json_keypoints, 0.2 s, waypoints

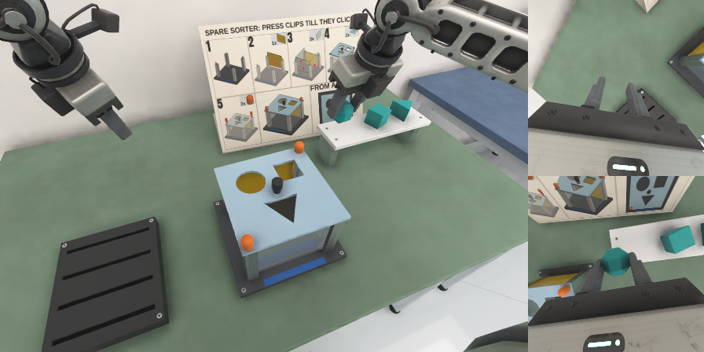R 522 -293 165, 29 5 -95, 18 -98 0, 44. L 520 142 205, 34 -6 -94, -79 -55 -25, 38. Base. Head -14 48. Camera 116 -19 463, 65 -16 -74, -24 -97 0
{"right": {"points": [487.3, -299.1, 279.6, 516.5, -261.6, 164.8, 528.2, -324.3, 165.1]}, "left": {"points": [480.1, 149.0, 318.3, 497.4, 125.7, 198.3, 543.4, 157.8, 212.7]}, "base": [0.0, 0.0, 0.000], "head": [-0.245, 0.837]}

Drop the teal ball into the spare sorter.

{"right": {"points": [464.2, -254.7, 294.4, 495.3, -224.1, 180.0, 503.7, -272.2, 179.9]}, "left": {"points": [480.2, 149.0, 318.6, 497.5, 125.7, 198.7, 543.5, 157.8, 213.1]}, "base": [-0.3, 0.0, 0.000]}
